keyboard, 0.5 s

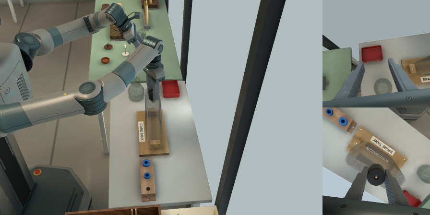R -28 1014 1143, 0 100 0, -52 0 86, 39. L -65 970 1420, 54 84 6, 10 0 -99, 60. Camera 1272, 1 69 72, 100 -1 0

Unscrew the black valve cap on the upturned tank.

R> a1 q58 x11
